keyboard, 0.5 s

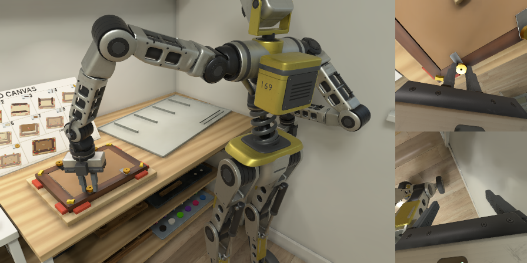R 458 652 1158, 18 98 9, 77 -20 61, 110. L -323 571 689, 0 100 0, 100 0 8, 22. Base. Camera 637, 2 46 89, 100 -4 0

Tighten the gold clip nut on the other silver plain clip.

L> d1 w1 e60 x22
